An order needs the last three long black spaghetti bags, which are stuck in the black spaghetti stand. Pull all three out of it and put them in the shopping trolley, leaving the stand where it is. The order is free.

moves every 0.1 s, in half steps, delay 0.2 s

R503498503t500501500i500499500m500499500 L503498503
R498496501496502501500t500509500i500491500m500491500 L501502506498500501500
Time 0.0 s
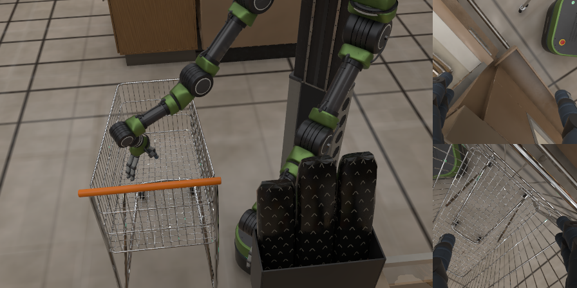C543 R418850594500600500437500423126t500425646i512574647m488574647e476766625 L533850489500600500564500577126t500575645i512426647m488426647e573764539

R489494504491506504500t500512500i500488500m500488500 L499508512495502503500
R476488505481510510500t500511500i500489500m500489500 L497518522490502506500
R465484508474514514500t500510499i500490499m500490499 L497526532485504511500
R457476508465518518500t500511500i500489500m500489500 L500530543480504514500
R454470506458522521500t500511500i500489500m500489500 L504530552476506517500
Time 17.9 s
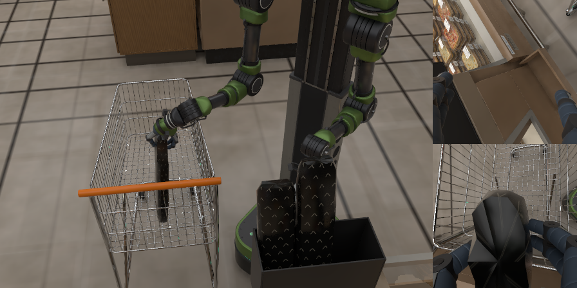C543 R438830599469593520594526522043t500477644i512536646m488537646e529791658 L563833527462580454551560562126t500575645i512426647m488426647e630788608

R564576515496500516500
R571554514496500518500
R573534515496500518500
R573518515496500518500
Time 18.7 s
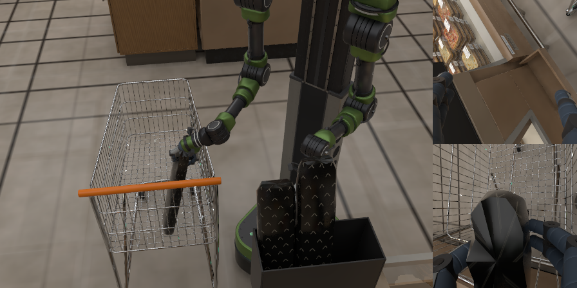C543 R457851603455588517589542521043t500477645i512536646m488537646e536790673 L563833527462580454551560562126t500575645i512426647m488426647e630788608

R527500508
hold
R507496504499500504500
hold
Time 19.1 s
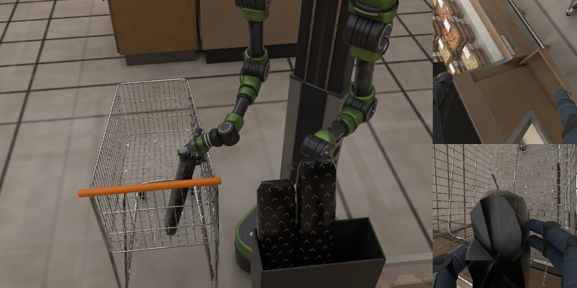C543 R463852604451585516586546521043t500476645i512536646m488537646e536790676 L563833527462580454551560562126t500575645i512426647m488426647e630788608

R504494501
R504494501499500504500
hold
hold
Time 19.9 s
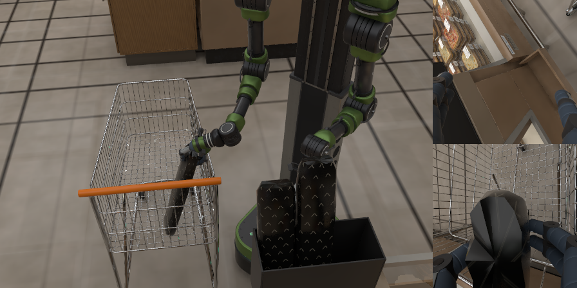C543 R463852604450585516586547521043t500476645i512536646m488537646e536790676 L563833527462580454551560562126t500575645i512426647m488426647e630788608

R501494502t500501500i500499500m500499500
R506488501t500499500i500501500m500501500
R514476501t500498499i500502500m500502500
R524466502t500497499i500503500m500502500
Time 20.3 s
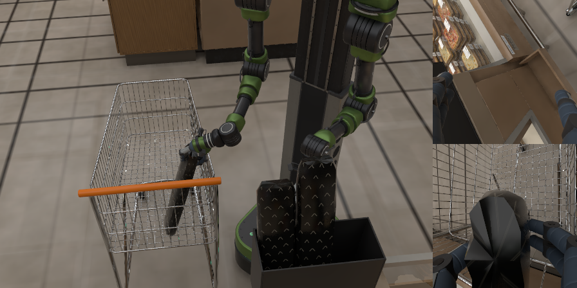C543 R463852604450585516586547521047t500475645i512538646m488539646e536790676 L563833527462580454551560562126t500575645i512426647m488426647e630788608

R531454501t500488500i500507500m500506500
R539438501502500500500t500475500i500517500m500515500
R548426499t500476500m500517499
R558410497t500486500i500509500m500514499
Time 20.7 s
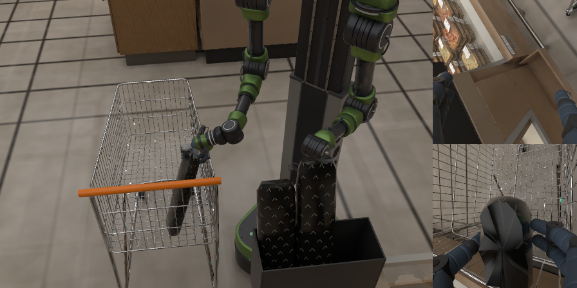C543 R467846604449585516585548521060t500467645i512543646m488545647e536789679 L563833527462580454551560562126t500575645i512426647m488426647e630788608

R566398489500498500500t500497500m500508499
R574384474500494500500i500498500m500501500
R579376459501488502500i500497500m500495500
R584372440501482502500i500496500m500491501
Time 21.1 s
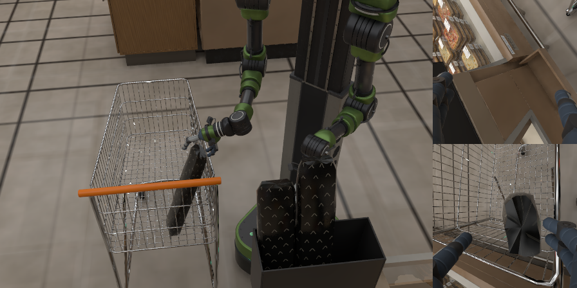C543 R475832603449584516585548521093t500449645i512556646m488562646e533789682 L563833527462580454551560562126t500575645i512426647m488426647e630788608

R585370425501476502500i500494500m500490501
R584372413501474502500m500492501
R583374407501470502500i500497500
R582378402501470504500m500497500
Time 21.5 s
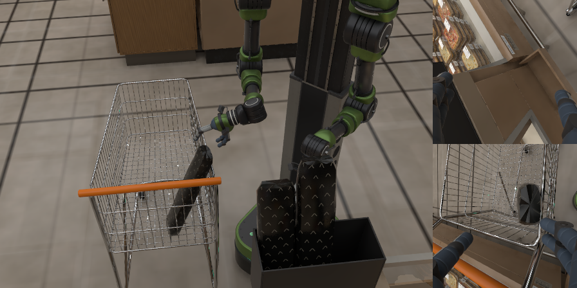C543 R488812593446583511582549530085t500449645i512551646m488553647e529790675 L563833527462580454551560562126t500575645i512426647m488426647e630788608

R583378400499468504500
R581380398499468504500
R581380398499466504500
R581382398501466506500
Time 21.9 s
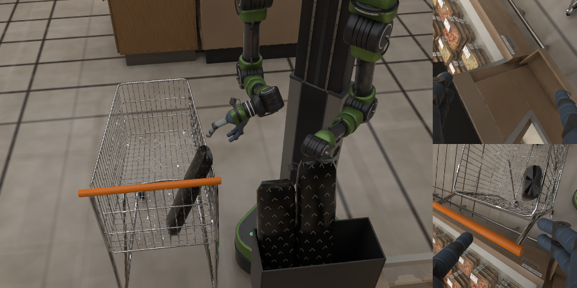C543 R500793577443582502575550543083t500449645i512549646m488549647e531791658 L563833527462580454551560562126t500575645i512426647m488426647e630788608

R581382398501466506500
R582382396501466506500
R582382396499466506500
R581382398499466506500
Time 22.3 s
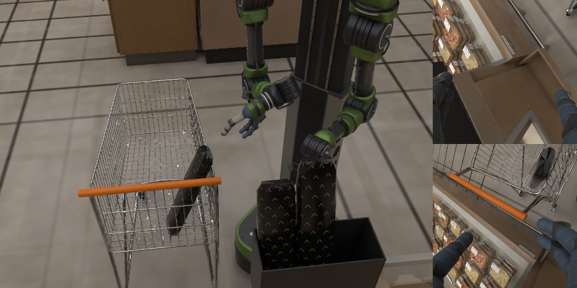C543 R513775560441580492564552556083t500449645i512549646m488549647e537789638 L563833527462580454551560562126t500575645i512426647m488426647e630788608

R583382398498466508500
R583382400500466508500
R583384398500464508500
R583384398500464508500
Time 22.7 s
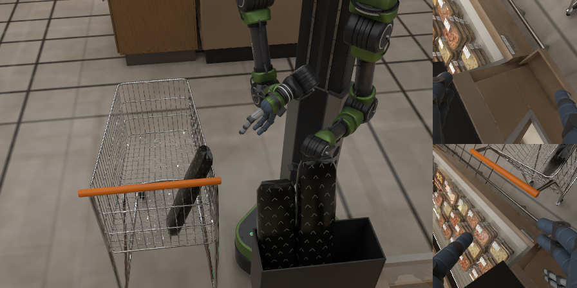C543 R526756542441578482551554567083t500449645i512549646m488549647e546781620 L563834527462580454551560562126t500575645i512426647m488426647e630788608

R583386398500464508500
R586388397502464509500
R586390395502462509500
R589396391504462509500
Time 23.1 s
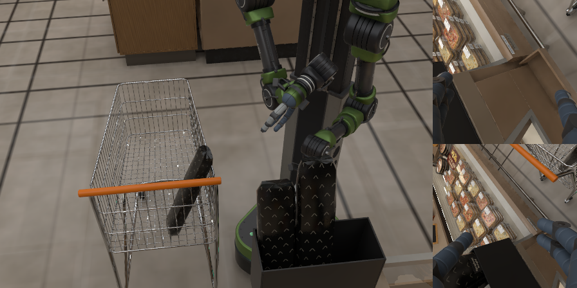C543 R539738525441576471535555576083t500449645i512549646m488549647e555769605 L564833527462580454551560562126t500575645i512426647m488426647e630788608

R590404388504460507500
R590418386506460508500
R587434385508460508500
R582454388510462509500
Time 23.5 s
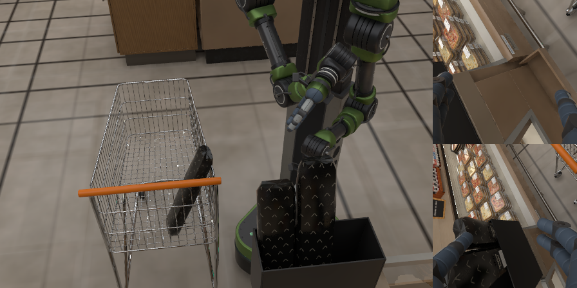C543 R552722507444574462516554583083t500449645i512549646m488549647e563754592 L564833527462580454551560562126t500575645i512426647m488426647e630788608

R574472394511464507500
R563488408511468505500
R553500422510472502500
R543506438508478502500
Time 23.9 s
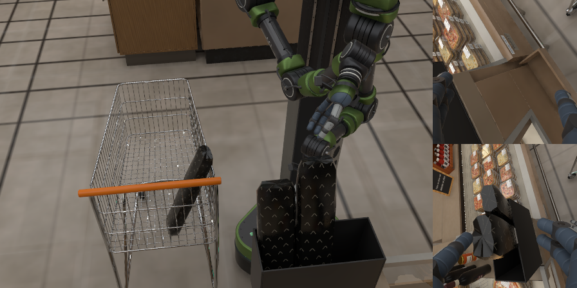C543 R564715490448574457498550587083t500449645i512549646m488549647e566743586 L564833527462580454551560562126t500575645i512426647m488426647e630788608

R533508454506482501500
R521508472504488501500
hold
hold
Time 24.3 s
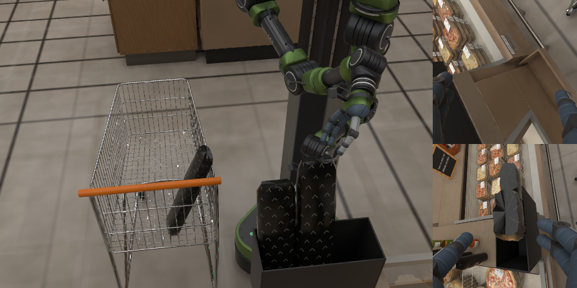C543 R572715478453576454485544588083t500449645i512549646m488549647e567733581 L563833527462580454551560562126t500575645i512426647m488426647e630788608

hold
hold
hold
R499498504
R500498502
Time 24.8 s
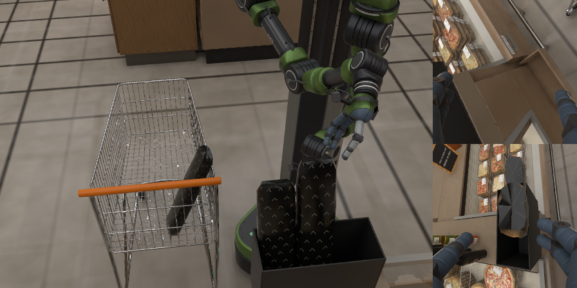C543 R573716476454576454483544588083t500449645i512549646m488549647e567733581 L564833527462580454551560562126t500575645i512426647m488426647e630788608

R500498500
hold
hold
hold
hold
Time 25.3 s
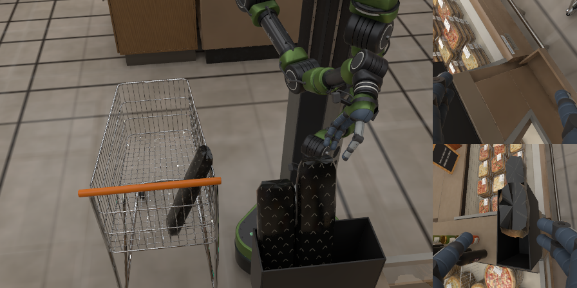C543 R573716476454576454483544588083t500449645i512549646m488549647e567733581 L564833527462580454551560562126t500575645i512426647m488426647e630788608

R493506503t500505500i500494500m500495500
R486518499
R477532495502498500500t500505500m500495500
R472544489t500505500i500495500m500495500
R466552486t500505500i500495500m500495500
R465556484t500505500i500495500m500495500
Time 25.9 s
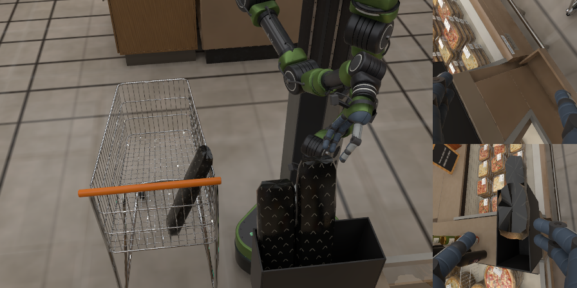C543 R571719475454576454483544588073t500454645i512544646m488544647e565735581 L564833527462580454551560562126t500575645i512426647m488426647e630788608

R467556484500500498500t500505500i500500501m500495500
R469554484t500505500i500501500m500501500
R473546485t500505500i500501500m500501500
R476540488t500505500
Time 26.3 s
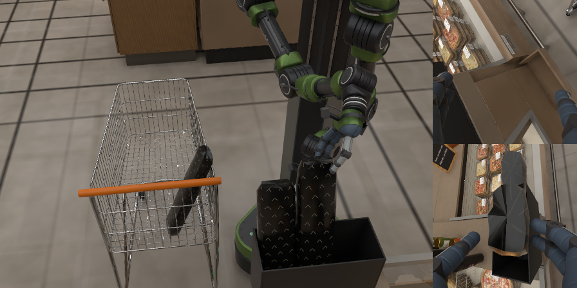C543 R566728472455576454483543589063t500460645i512541647m488540647e561739582 L563833527462580454551560562126t500575645i512426647m488426647e630788608

R479532491t500505500
R483524494t500505500
R490516498t500505500
Rt500505500
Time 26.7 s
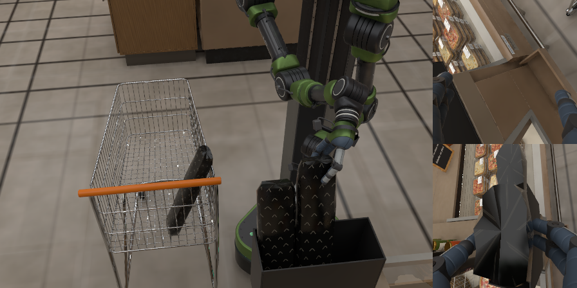C543 R562735470455577454483543589059t500466645i512542647m488542647e558742582 L564834527462580454551560562126t500575645i512426647m488426647e630788608

Rt500505500
Rt500501500
Rt500510497i500490499m500490499
Rt500521492i500481497m500481497
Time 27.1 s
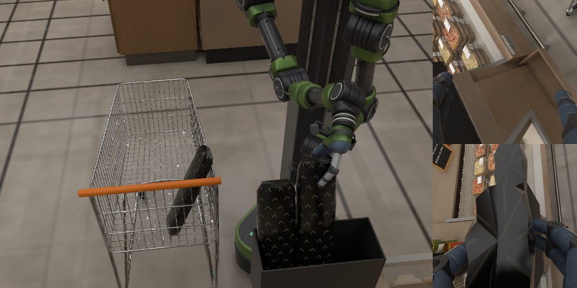C543 R561736469455577454483543589054t500471646i512542646m488542647e558742582 L564833527462580454551560562126t500575645i512426647m488426647e630788608

Rt500529488i500475495m500474495
R499498504i500476496
Rt500527489i500475495m500475495
Rt500525490m500475495
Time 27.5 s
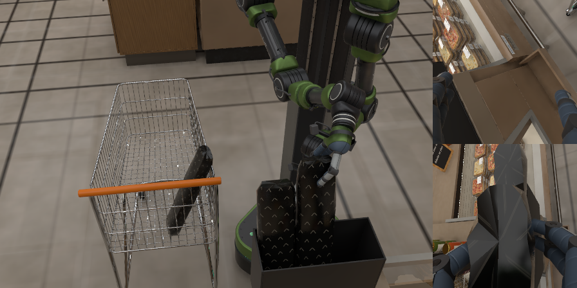C543 R561737469455577455483543589045t500476643i512538646m488538646e558742582 L563834527462580454551560562126t500575645i512426647m488426647e630788608

hold
hold
R501494506
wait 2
R502484500
R503472497500500500500
R502452492502500500500
R502430490502500500500
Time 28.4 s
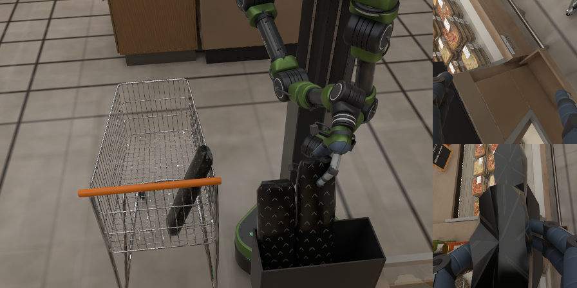C543 R561736469455577455483542589043t500477643i512536646m488537646e558741582 L563834526462580454551560562126t500575645i512426647m488426647e630788608

R502406492502500500500
R503390495502498500500
R502372500
R501358506502500500500
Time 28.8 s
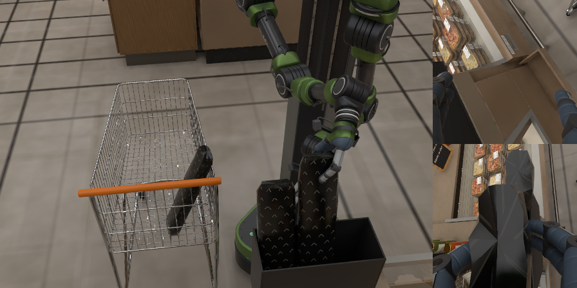C543 R561727466455578457483540590043t500477644i512536646m488537646e559731577 L564834526462580454551560562126t500575645i512426647m488426647e630788608

R499344512
R500336518500500500500
R498334524500500500500
R499336531
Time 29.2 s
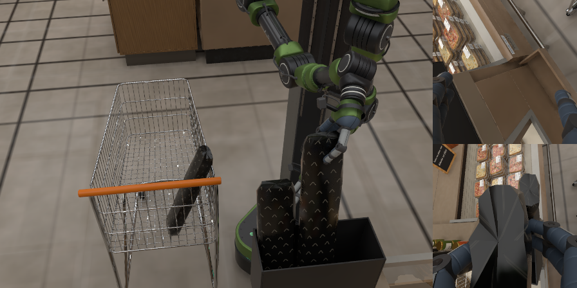C543 R561706466454579459483537591043t500477644i512536646m488537646e561715573 L563834526462580454551560562126t500575645i512426647m488426647e631788608

R497346532
R499358533
R497374530t500523491
R498388528
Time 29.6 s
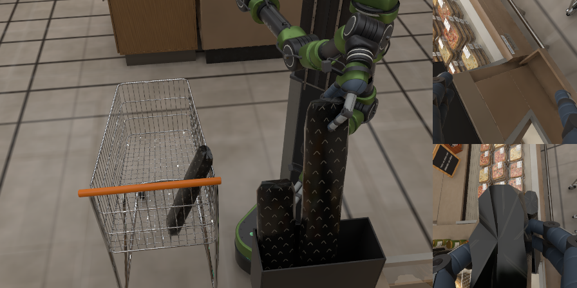C543 R561684469454579460483537591043t500477644i512536646m488537646e562701571 L564834526462580454551560562126t500575645i512426647m488426647e630788608

R498406526
R499422522
R500448518
R501468513
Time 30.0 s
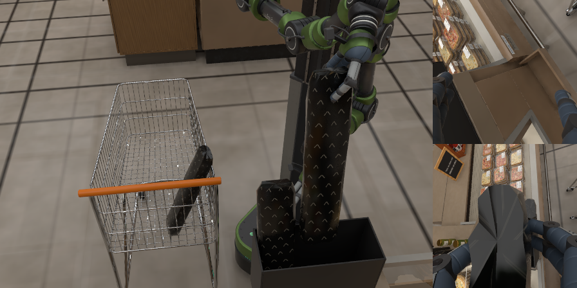C543 R561665473454579460483536591043t500476644i512536646m488537646e562685572 L563834527462580454551560562126t500575645i512426647m488426647e630788608

hold
hold
hold
hold
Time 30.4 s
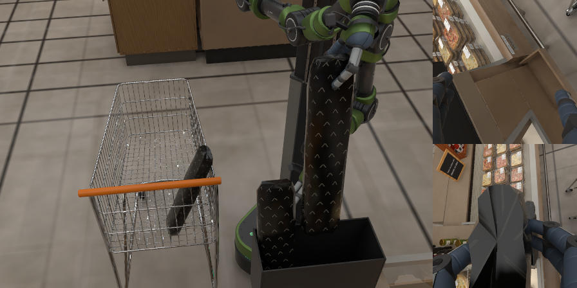C543 R561661474454579460483536591043t500476644i512536646m488537646e562682573 L564834527462580454551560562126t500575645i512426647m488426647e630788608

hold
R500494510
hold
R498496510500500500500
hold
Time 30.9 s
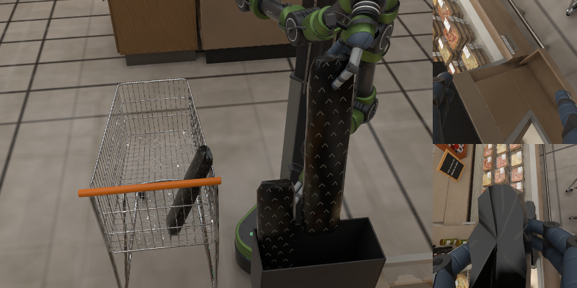C543 R561661474454579460483537591043t500476644i512536646m488537646e562682573 L563834526462580454551560562126t500575645i512426647m488426647e630788608

hold
R501494506
hold
R502492511
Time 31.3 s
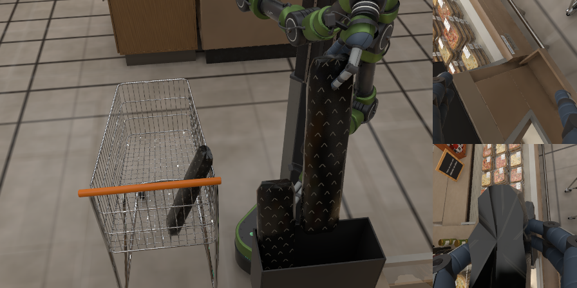C543 R561661474454580460482536592043t500476644i512536646m488537646e562682573 L563834527462580454551560562126t500575645i512426647m488426647e630788608

R500488527499502498500
R497486549501506494500
R490486578506512491500
R478488602511516490500
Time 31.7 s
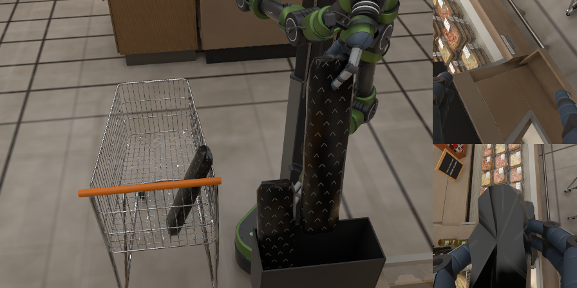C543 R561661475454580461483536592043t500476644i512536646m488537646e562683573 L563834526462580454551560562126t500575645i512426647m488426647e630788608

R452498618512522493500
R425510626511528496500
R394524619508534500500
R368532607505538503500
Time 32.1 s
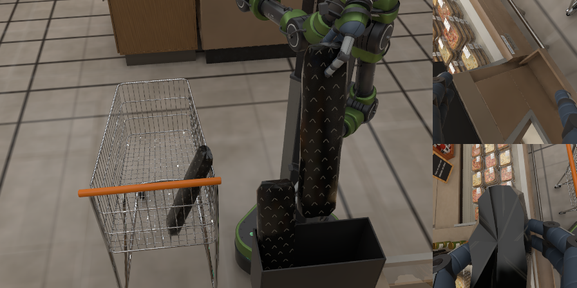C543 R558660487455583467491532594043t500476644i512536646m488537646e563687572 L564834526462580454551560562126t500575645i512426647m488426647e630788608

R351540591501542504500
R340544578498542508500
R337546567498542510500
R336548562500542510500
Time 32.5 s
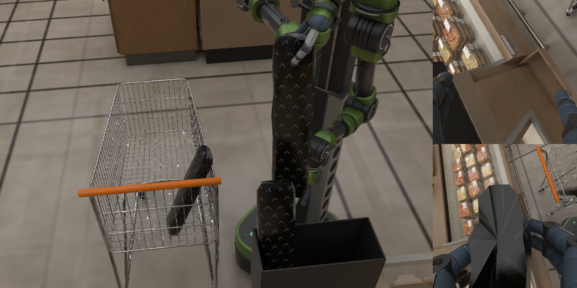C543 R537666506450584480511529595043t500476644i512536646m488536646e556703570 L563834527462580454551560562126t500575645i512426647m488426647e630788608

R334546558500542508500
R334546558500540508500
R334546560503540507500
R336544562503540507500
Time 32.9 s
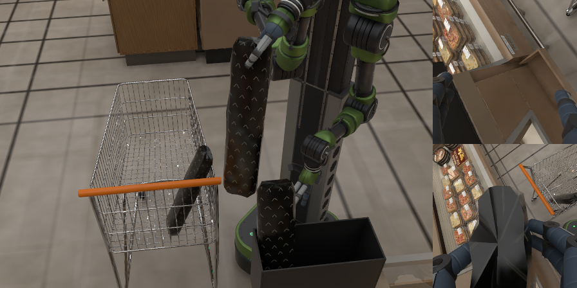C543 R511674516443582492530530590043t500476644i512536646m488536646e542715568 L563834527462580454551560562126t500575645i512426647m488426647e630788608

R336542568503538505500
R339542573503538505500
R344540580503538503500
R348540588503538503500
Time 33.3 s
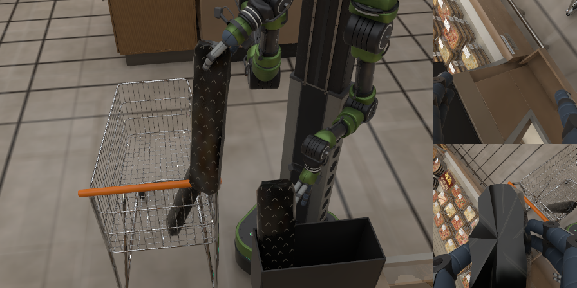C543 R485682525440580506548530583043t500476644i512536646m488536646e526723570 L563834526462580454551560562126t500575645i512426647m488426647e630788608

R353538595501536502500
R357538602501536502500
R363538610500536502500
R370540617500534502500t500523492m500477494
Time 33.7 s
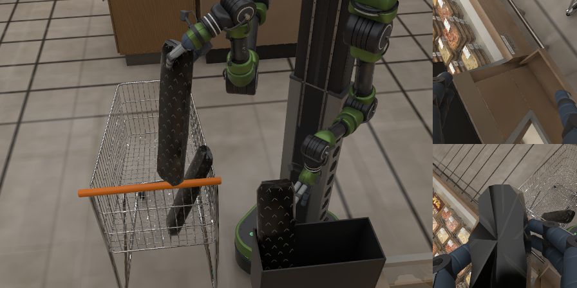C543 R461689539442579519563529572043t500476644i512536646m488536646e510730574 L563834527462580454551560562126t500575645i512426647m488426647e630788608

R380546626500534502500
R393552633500532502500
R408566637501530502500
R425580636502526500500
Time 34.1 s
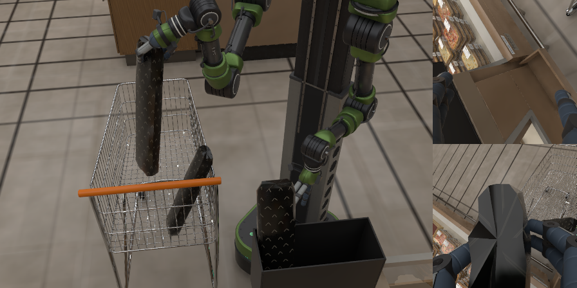C543 R441697557447579530575529559043t500476644i512536646m488536646e495738583 L563834527462580454551560562126t500575645i512426647m488426647e630788608

R445598631500524498500
R459614624500520498500
R473628615501518496500
R481636608501516496500
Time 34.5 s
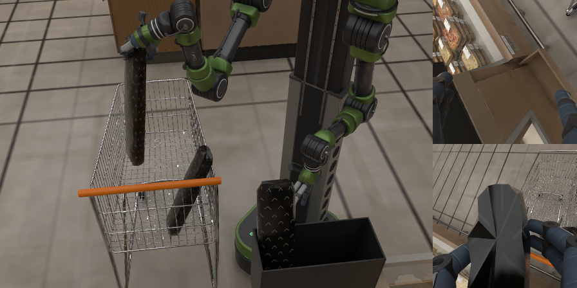C543 R429710579452579537583528548043t500476645i512536646m488536646e488752596 L563833527462580454551560562126t500575645i512426647m488426647e630788608

R488642602501514496500
R496646598500512498500
R501650593500512498500
R503652591500512498500
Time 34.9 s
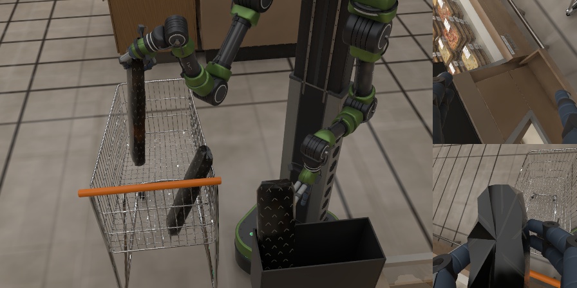C543 R425733596457580541588526540043t500476645i512536646m488536646e492770614 L563833527462580454551560562126t500575645i512426647m488426647e630788608

R506652588500510498500
R509654586499510498500
R512656581499508498500
R512658579499508498500
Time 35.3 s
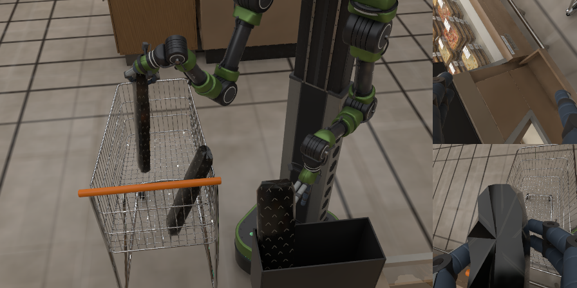C543 R425757610461581544590524535043t500476645i512536646m488536646e504784634 L563833527462580454551560562126t500575645i512426647m488426647e630788608

R515658575499508498500
R518660572499508498500
R524662565496506499500
R526664557496506499500
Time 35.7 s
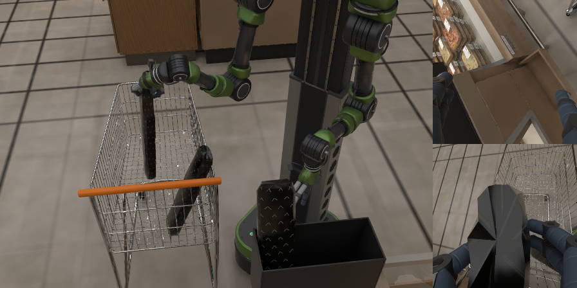C543 R426783622465582545592523531043t500476645i512536646m488536646e519790651 L563833527462580454551560562126t500575645i512426647m488426647e630788608

R530664548494504501500
R533664536496504501500
R535660525495502505500
R539654517496502507500
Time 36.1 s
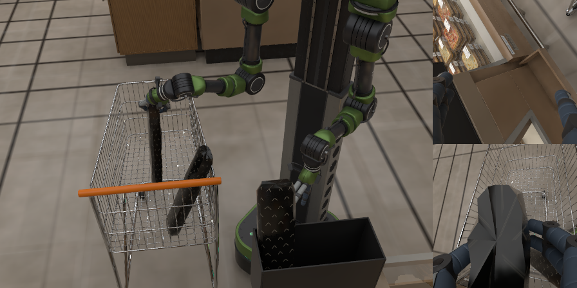C543 R430810631467583544593523527043t500476645i512536646m488536646e533791662 L563833527462580454551560562126t500575645i512426647m488426647e630788608

R547640511496500509500
R553622510497500512500
R561598510497500514500
R567576514496500516500
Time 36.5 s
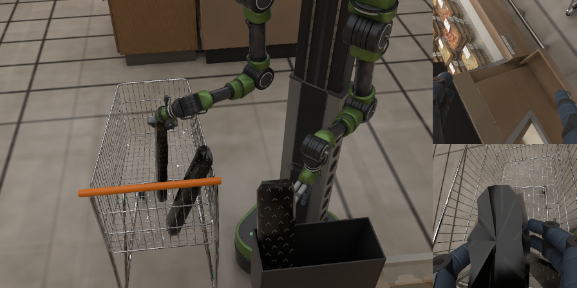C543 R435835634464583543593527526043t500476645i512536646m488536646e541790668 L563833527462580454551560562126t500575645i512426647m488426647e630788608

R571552514496500518500
R571532514496498518500
R569518514496500518500
R565510513496500518500
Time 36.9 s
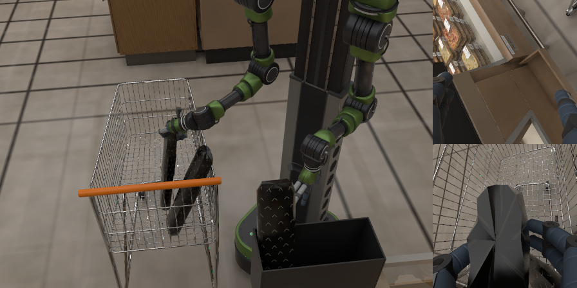C543 R445848636458580542591534525043t500476645i512536646m488536646e546789676 L563833527462580454551560562126t500575645i512426647m488426647e630788608

R559508512498500516500
R553506510498500516500
R545504509497500514500
R539502509497500512500
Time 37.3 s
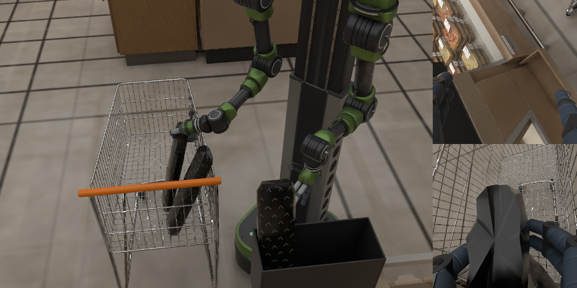C543 R455850637451577541587542525043t500476645i512536646m488536646e548786684 L563833527462580454551560562126t500575645i512426647m488426647e630788608

hold
R516498504
hold
R504496499499500504500
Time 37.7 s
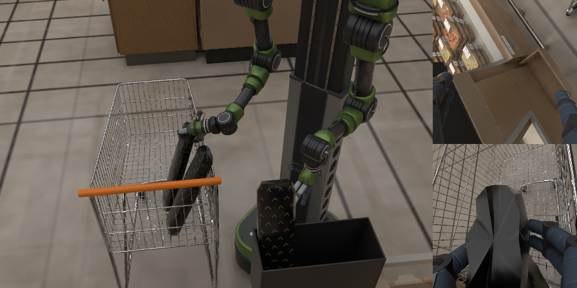C543 R460851638447575540585546525043t500475645i512535646m488536646e548785688 L563833527462580454551560562126t500575645i512426647m488426647e630788608

hold
R502494500
hold
R501498502501500502500t500513496i500489498m500489498
